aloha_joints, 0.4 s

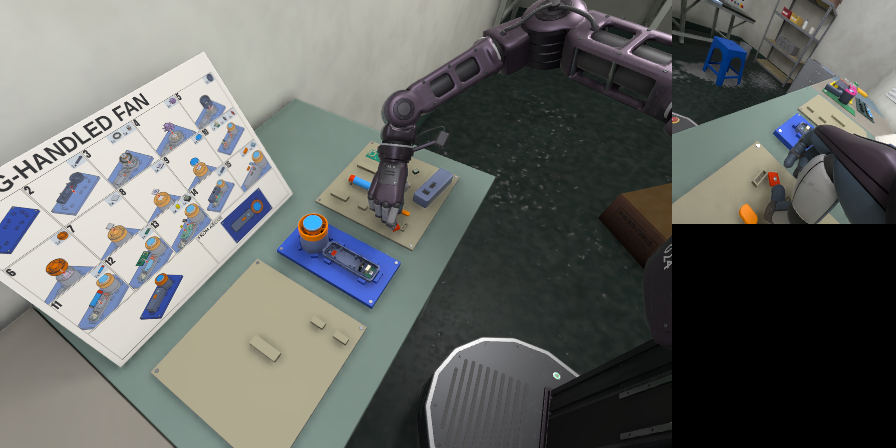R joints 90 42 -113 87 136 -53 -68, 463 -98 20, -16 4 -99, -5 100 5, 13, tips 14 22 91, 14 57 92, 6 37 63, -8 33 55, -18 33 50. Torso joints 597. Base. Camera 383 332 561, 27 -55 -79, -91 -42 -2
[1.572, 0.730, -1.975, 1.517, 2.370, -0.925, -1.193, 0.16, 0.014, 0.022, 0.091, 0.014, 0.057, 0.092, 0.006, 0.037, 0.063, -0.008, 0.033, 0.055, -0.018, 0.033, 0.050, 0.597, 0.000, 0.000, 0.000]

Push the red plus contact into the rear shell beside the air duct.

[1.539, 0.673, -1.931, 1.458, 2.338, -1.055, -1.460, 0.15, 0.014, 0.022, 0.091, 0.014, 0.057, 0.092, 0.006, 0.037, 0.063, -0.008, 0.033, 0.055, -0.018, 0.033, 0.051, 0.598, 0.000, 0.000, 0.000]
